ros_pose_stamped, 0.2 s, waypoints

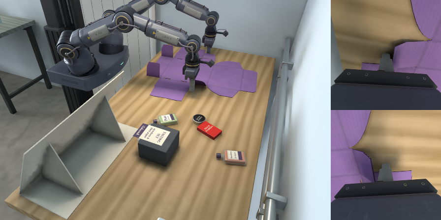R 676 -110 797, 7 -4 -100, 7 -100 5, 0. L 650 321 783, 0 6 -100, 6 -100 -6, 0. Base. Camera 929 -1088 1459, -29 73 -62, 93 38 0
right_pose: {position: {x: 0.6757, y: -0.1096, z: 0.7971}, orientation: {x: 0.999, y: 0.035, z: 0.033, w: 0.023}}
right_gripper: {position: 0.0000}
left_pose: {position: {x: 0.6500, y: 0.3211, z: 0.7826}, orientation: {x: -0.999, y: -0.029, z: 0.000, w: 0.031}}
left_gripper: {position: 0.0000}
base: {forward: 0.0000, left: 0.0000, turn_left: 0.000}

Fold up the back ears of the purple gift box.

right_pose: {position: {x: 0.6747, y: -0.0940, z: 0.8193}, orientation: {x: 0.998, y: 0.032, z: 0.032, w: -0.041}}
right_gripper: {position: 0.0004}
left_pose: {position: {x: 0.6498, y: 0.3155, z: 0.7804}, orientation: {x: -0.999, y: -0.028, z: 0.002, w: 0.027}}
base: {forward: 0.0001, left: 0.0001, turn_left: 0.000}
